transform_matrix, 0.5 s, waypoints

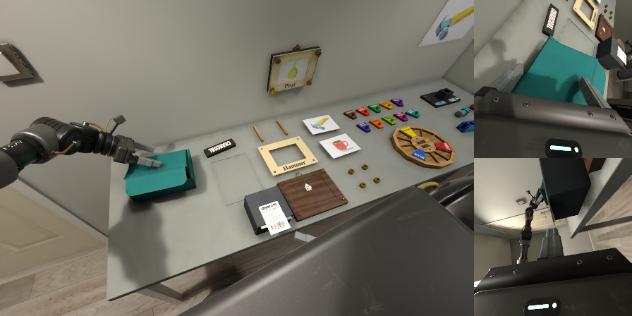R 210 -271 79, 73 68 -2, -2 -1 -100, 0. L 650 32 113, -15 -75 -64, -94 -9 33, 110. Base. Head -26 52. Camera 117 -33 670, 56 -27 -78, -44 -90 0
right matrix: 0.681 -0.024 0.732 0.210 -0.732 -0.009 0.681 -0.271 -0.010 -1.000 -0.024 0.079; gripper: 0.000
left matrix: 0.305 -0.941 -0.147 0.650 -0.652 -0.093 -0.752 0.032 0.694 0.325 -0.642 0.113; gripper: 0.110
base: 0.000 0.000 0.000
head: -0.451 0.899

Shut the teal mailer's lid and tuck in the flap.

right matrix: 0.837 -0.283 0.469 0.270 -0.523 -0.159 0.837 -0.183 -0.163 -0.946 -0.281 0.118
left matrix: 0.576 -0.804 -0.147 0.663 -0.593 -0.288 -0.752 0.020 0.562 0.520 -0.643 0.098
